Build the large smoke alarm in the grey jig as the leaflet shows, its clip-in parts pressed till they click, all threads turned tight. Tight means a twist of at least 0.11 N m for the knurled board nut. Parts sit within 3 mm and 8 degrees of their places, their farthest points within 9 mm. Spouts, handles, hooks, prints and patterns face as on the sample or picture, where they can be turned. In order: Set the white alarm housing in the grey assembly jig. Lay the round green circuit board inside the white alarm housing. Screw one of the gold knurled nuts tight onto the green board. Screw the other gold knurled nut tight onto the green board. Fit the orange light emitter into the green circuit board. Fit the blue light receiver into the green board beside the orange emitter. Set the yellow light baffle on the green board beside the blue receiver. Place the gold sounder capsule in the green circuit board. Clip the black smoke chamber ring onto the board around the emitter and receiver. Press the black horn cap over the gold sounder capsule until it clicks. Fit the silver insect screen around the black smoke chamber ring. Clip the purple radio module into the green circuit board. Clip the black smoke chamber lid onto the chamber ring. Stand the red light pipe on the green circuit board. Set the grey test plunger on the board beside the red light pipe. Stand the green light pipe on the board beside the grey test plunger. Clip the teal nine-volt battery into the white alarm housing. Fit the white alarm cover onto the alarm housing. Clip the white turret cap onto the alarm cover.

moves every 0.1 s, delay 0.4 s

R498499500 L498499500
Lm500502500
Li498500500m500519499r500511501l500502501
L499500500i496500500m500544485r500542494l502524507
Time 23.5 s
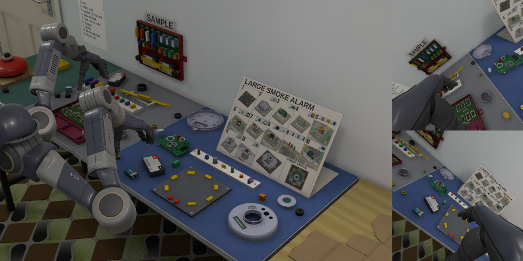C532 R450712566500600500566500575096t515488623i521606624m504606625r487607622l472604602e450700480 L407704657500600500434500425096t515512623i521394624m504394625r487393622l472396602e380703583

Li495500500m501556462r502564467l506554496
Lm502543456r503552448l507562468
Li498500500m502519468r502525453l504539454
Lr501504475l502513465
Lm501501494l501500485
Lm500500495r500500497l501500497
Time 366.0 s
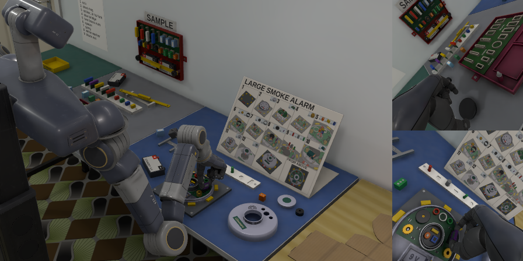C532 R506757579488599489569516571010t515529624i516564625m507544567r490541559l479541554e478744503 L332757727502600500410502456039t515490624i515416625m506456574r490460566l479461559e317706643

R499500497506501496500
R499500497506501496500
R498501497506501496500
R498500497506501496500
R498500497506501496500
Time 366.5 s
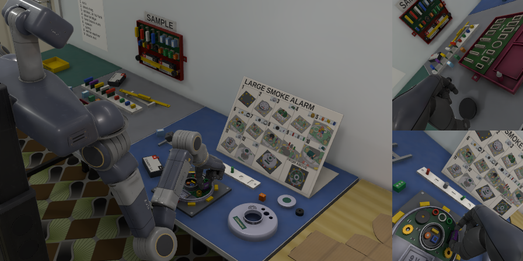C532 R506757579494600497571506571010t515529624i516564625m507544567r491541559l479541553e471747500 L332757727502600500410502456039t515490624i515416625m506456574r490460566l479461559e317706643

R499500497505501496500
R500499498503501498500
hold
Rt502507499i500493499
hold
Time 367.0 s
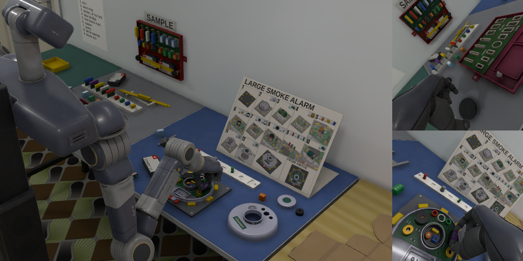C532 R505757578502600508572493569010t515529624i516564625m507544567r491541559l479541553e456752500 L332757727502600500410502456039t515490624i515416625m506456574r490460566l479461559e317706643

hold
hold
Rt501505499i501495499
Rt500502500i500498500
Rt500499500i500501500
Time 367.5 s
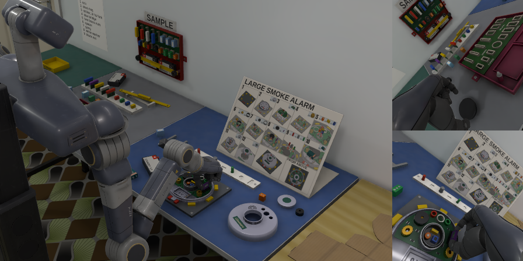C532 R505757578503599510572491569010t515529625i515564626m507544566r491541559l479541553e452753501 L332757727502600500410502456039t515490624i515416625m506456574r490460566l479461559e317706643

Rt500498500i500502500
Rt500496500i500503500
Rt500496500i500504500
Rt500496500
Rt500496500
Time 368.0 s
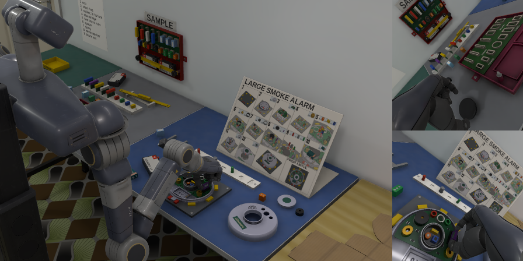C532 R505757578503599510572491569012t516528625i515565626m507544566r491541559l479541553e452753501 L332757727502600500410502456039t515490624i515416625m506456574r490460566l479461559e317706643

Rt500496500
Rt500495500
R499499498
R499496498t500495500
R500493499
R500491499t500498501m500500501r500500501l500500501
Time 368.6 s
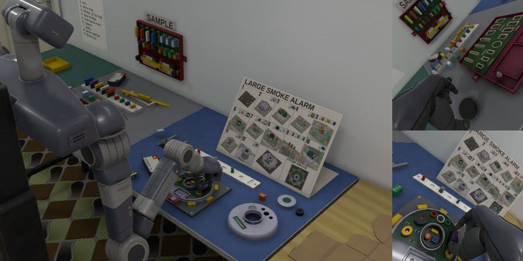C532 R505757578503599510572491569016t516526624i515570626m507544567r491541559l479541553e452753501 L332757727502600500410502456039t515490624i515416625m506456574r490460566l479461559e317706643

R500491498t500502500i500500499m500499503r500500502l500498503
R501494499498504500500t500504500i500499499m500500505
R501496499496507500500m500500505r500500502l500499504
R501497500496509500500m500500505r499500502l501499502
R501498500497508500500m500500502l500500502
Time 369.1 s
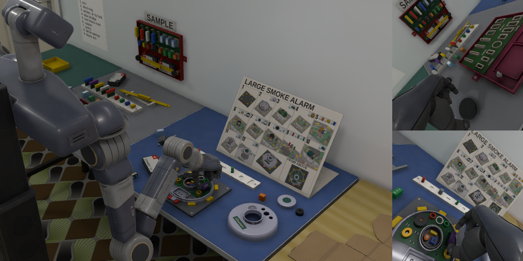C532 R505754578503599510572491569021t515521625i515570626m507544567r491541560l479541554e455752501 L332757727502600500410502456039t515490624i515416625m506456574r490460566l479461559e317706643

R500499499498505501500m500500502r500500502l500500502
Rr500500502
R500500498500500500500r500500502
R500500499t500504500i500497500r500499502
Ri500496500
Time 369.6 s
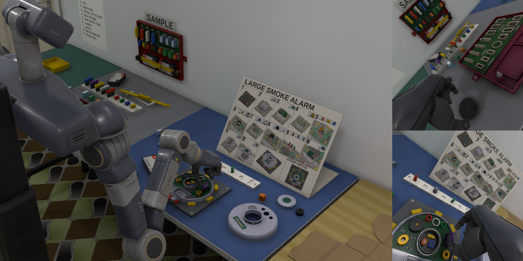C532 R506752579504600503580495560017t516525624i515569625m507543573r490541563l479539558e463750502 L332757727502600500410502456039t515490624i515416625m506456574r490460566l479461559e317706643

Rt499505500i500496500
Rt499504500i500496500
Rt499504500i500496500
Rt500504500i500496500
Rt500504500i500495500
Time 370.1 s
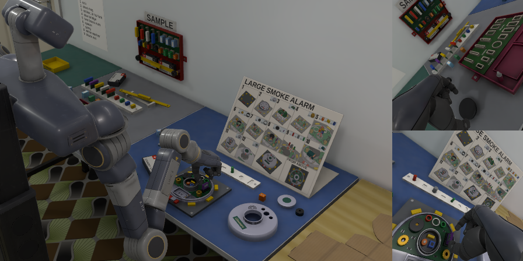C532 R505752578503600503581496559012t516528624i515566625m507543574r490540566l478539560e464750503 L332757727502600500410502456039t515490624i515416625m506456574r490460566l479461559e317706643

Rt500504500i500495500
Rt500504500i501495500
Rt500504500i501495500
Rt500504500i501495500
Rt500505500i500495500
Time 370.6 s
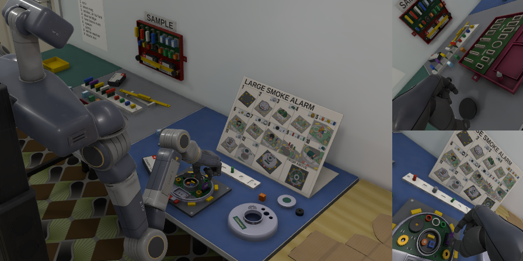C532 R505752578503600503581496559003t515534624i516560625m507543574r490540566l478539560e464750503 L332757727502600500410502456039t515490624i515416625m506456574r490460566l479461559e317706643

Rt500505500i500495500
Rt500501499i500498499
Rt500507498i501492498m500500498r500500499l501500499
Rt500506498i501494498m500500497r500500497l501500497
Rm500500497
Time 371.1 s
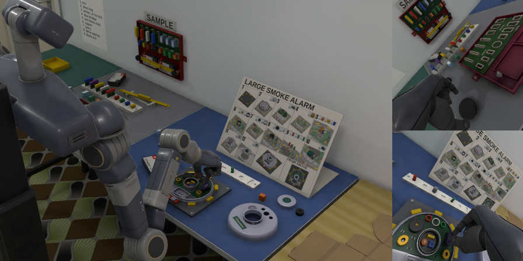C532 R505752578503600503581496559000t515540625i516553626m507543574r490540566l478539560e464750503 L332757727502600500410502456039t515490624i515416625m506456574r490460566l479461559e317706643

Rm500500497r500500497
R501502498m500500497r500501498l500501498
R501504498
R500504498i501495498r500501499
R500503499t501505498l500500499
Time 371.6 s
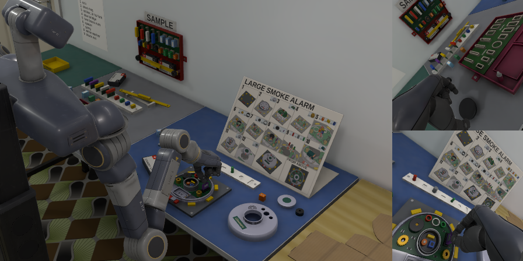C532 R505752578503600503581496559000t515540624i517551626m507543571r490540563l479539557e464750503 L332757727502600500410502456039t515490624i515416625m506456574r490460566l479461559e317706643

R500503499500499500500
R500504499t501506498i501494498m500501499r500501499
R500504499500499500500m500501498r500501498l500500499
R500504498500498500500
R500505498t501507499i501493498
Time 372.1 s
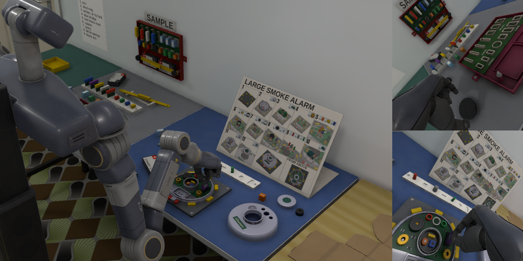C532 R506753578503600503580495559000t515541624i517552625m507543569r490541561l479540555e462751503 L332757727502600500410502456039t515490624i515416625m506456574r490460566l479461559e317706643

R501506499499498501500
hold
hold
Rt501505498i501494498
R501505499500500500500m500500501r500500501
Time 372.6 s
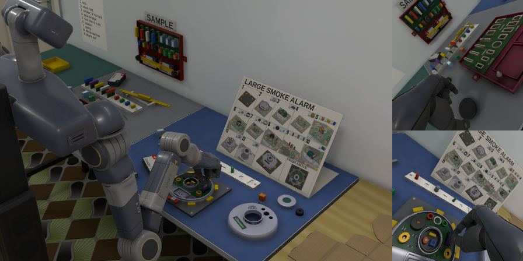C532 R505754578504600504579495561000t515542624i517552626m507544567r490542559l478540554e460751502 L332757727502600500410502456039t515490624i515416625m506456574r490460566l479461559e317706643

Rl501500501
Rt501507498i501493498
Rl501500500
R501506498m500500499r499500499l500500499
R502507498t501506498i501494498
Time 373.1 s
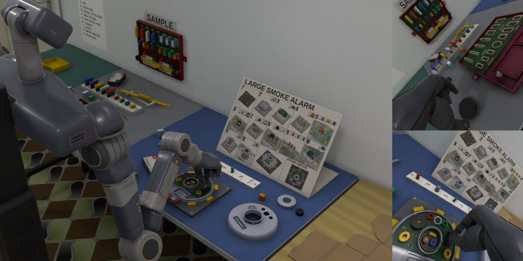C532 R505754578504600504578495562000t515541625i517551626m507544567r490542560l478540554e461751502 L332757727502600500410502456039t515490624i515416625m506456574r490460566l479461559e317706643

R502509499i501495498m500499500r500499500
R502511499t500505499m500499502r500499501l500500501
R502512499t500503500i499500500m500499503r500499503l501499503
R502514498m500500504r500500504l501499504
R502516498i500502501m500500504r500500504
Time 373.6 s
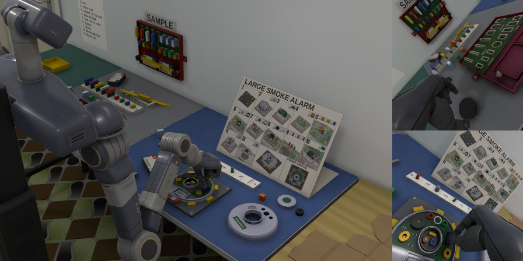C532 R505754578504600504578495562000t515541625i517551625m507544567r490542559l478540554e460751502 L332757727502600500410502456039t515490624i515416625m506456574r490460566l479461559e317706643

R503517499t501506498i501497499l500500502
Rt501506498i501494498m500500501r500499500
Rm500500499r500500499l500500499
Rt501506498i501491497m500500497r500500497l500501498
hold
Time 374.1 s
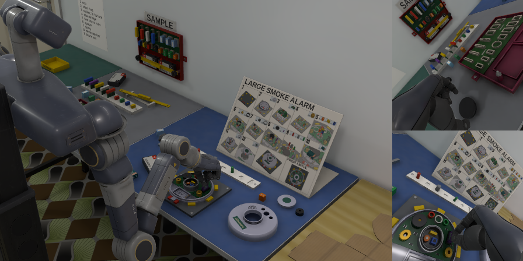C532 R505755578504600505578494562000t515542625i516553626m507543572r490541564l479539558e457752502 L332757727502600500410502456039t515490624i515416625m506456574r490460566l479461559e317706643

R504513500t501506498m500500497l501500498 L502500499
R504507500t501502499i501495498m499500500l501500500 L503505499500499501500
R504501499t501495500i500502499m500500503r500500502l500500502 L503510500
R504494499t500490500i499507499m500500505r500500504l500500502 L503512500
R504488497t500490500i499508500 L501512499
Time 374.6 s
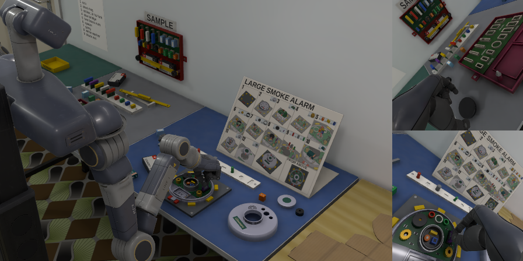C532 R505755578504600505578494562000t515543624i516554626m507543570r490541562l478540556e457752502 L332757727502600500410502456039t515490624i515416625m506456574r490460566l479461559e317706643

R511483488500499500500t500493500l500500502 L499511498
R520482478500498500500t500496500i499504500r500500501 L499509498t500496500i500505500
R530486470500497500500t499490500i499511500e515488482 Lt500488500i500512500
R535491466499497501500t499483500i499518500l501499501 Lt500495500i500505500r500500499
R536493465499498501500t500476500i500525500 L501502499t501488499i501509499m500500497r500500497l500500498
